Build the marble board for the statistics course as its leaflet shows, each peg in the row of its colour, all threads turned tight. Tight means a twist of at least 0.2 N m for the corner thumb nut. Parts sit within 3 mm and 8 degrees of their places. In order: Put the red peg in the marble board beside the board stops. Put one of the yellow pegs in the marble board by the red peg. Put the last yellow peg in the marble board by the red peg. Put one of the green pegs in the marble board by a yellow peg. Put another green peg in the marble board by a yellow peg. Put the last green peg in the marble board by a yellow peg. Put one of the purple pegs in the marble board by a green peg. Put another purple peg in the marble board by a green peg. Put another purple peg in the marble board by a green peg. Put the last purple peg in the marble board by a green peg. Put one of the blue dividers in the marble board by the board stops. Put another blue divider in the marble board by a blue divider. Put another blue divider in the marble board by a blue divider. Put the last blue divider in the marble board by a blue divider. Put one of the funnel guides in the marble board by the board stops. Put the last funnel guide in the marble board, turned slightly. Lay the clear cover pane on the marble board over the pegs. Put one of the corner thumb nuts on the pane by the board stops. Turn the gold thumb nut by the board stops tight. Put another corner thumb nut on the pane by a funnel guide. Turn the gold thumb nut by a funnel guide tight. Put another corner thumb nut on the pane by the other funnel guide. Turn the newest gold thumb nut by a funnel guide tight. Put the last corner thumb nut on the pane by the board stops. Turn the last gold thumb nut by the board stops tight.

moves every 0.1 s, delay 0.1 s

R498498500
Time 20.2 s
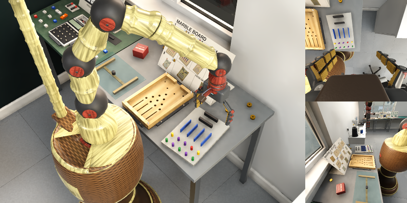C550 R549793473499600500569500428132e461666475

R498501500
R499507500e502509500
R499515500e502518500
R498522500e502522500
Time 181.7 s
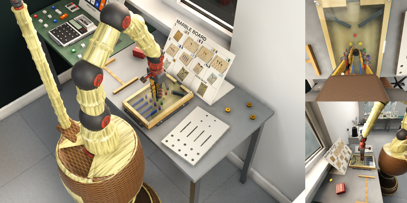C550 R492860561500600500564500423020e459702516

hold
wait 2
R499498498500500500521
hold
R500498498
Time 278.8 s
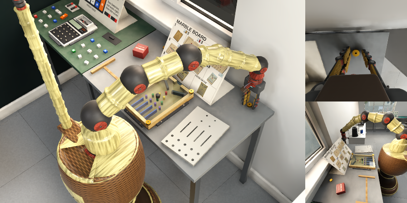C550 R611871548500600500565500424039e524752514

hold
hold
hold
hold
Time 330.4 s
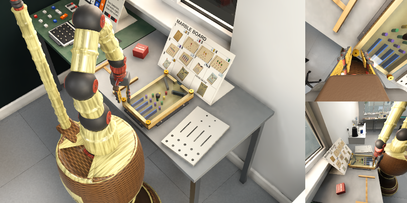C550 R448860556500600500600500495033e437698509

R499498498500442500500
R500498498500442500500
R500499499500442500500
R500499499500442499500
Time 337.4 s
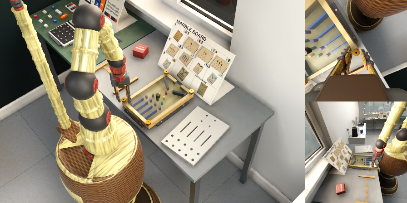C550 R448860556500600500404500473033e437698510

R500499499500441500500
R500498499500441500500
R500498499500441500500
R500499499500441500500
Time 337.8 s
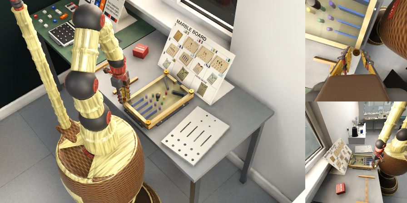C550 R448860556500600500460500408033e437698510

R500499498500441500500
R500498498500441499500
R500498499500441499500
R500499499500441500500
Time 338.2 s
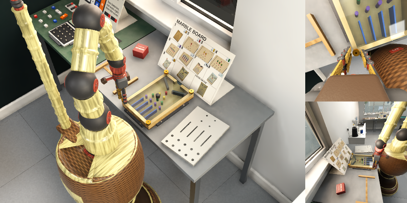C550 R448860556501600500557500418033e437697510

R500499499500441500500
R500498499500441500500
R500498499500441500500
R500499499500441500500
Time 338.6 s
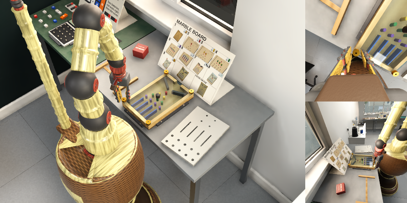C550 R448860556500600500598500482033e437697510

R500499499500441499500
R500499499500441499500
R500498498500441500500
R500498498500441500500
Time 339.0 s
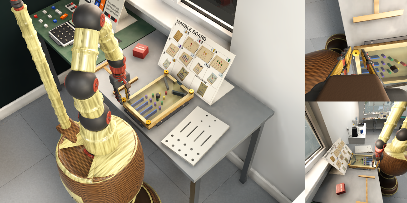C550 R448860556500600500568500574033e437697510

R500499499501441500500
R500499499500441500500
R500498499500441499500
R500498499501441499500
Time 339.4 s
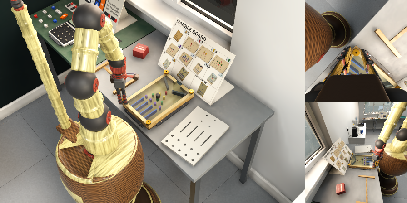C550 R448860556500600500496500600033e437697510

R500499498500441500500
R500499499500441500500
R500498500500445500500
R500498499500466499500
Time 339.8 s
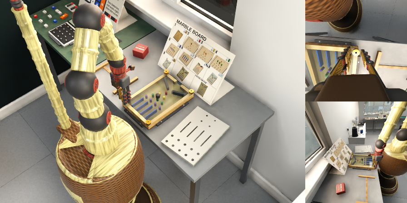C550 R448860556500600500420500560033e437697510

hold
R500499498500499500500
hold
hold
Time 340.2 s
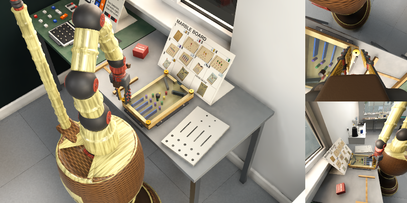C550 R448860556500600500410500543033e437697510

R500498499501500500486
hold
hold
R500499499500501500500
hold
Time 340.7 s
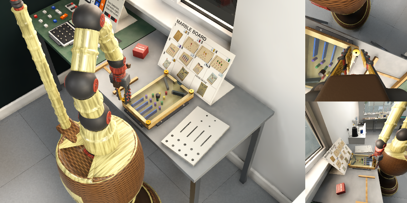C550 R448860556500600501410500543029e437697510

R500499499500506500500
R500499499500526501492
R500499499500547501500
R500499499500557500500
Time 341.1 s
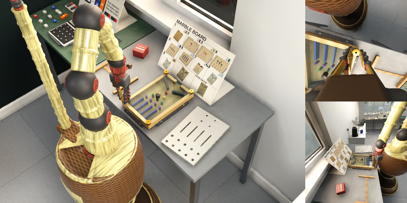C550 R448860556500600500425500566023e437697510

R500499499500559500500
R500499499500559500504
R500499499500559501500
R500499499501559501500
